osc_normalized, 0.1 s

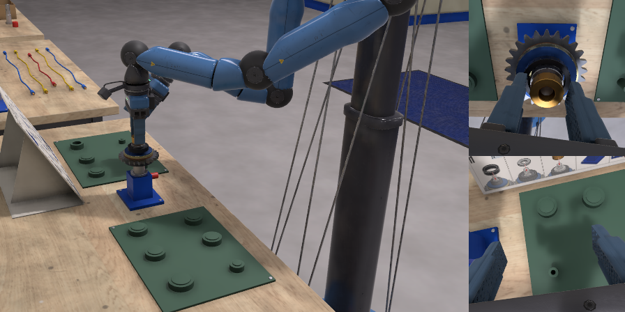R 481 -381 180, 65 -3 -76, -5 -100 -1, 94. L 542 -193 186, 0 0 -100, -20 -98 0, 44. Base. Camera 1062 1208 782, -46 -79 -40, -87 49 3

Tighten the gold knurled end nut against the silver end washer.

[0.000, 0.000, 0.000, 0.000, 0.000, 0.000, -1.00, 0.000, 0.000, 0.000, 0.000, 0.000, 0.350, 0.07, 0.000, 0.000, 0.000]
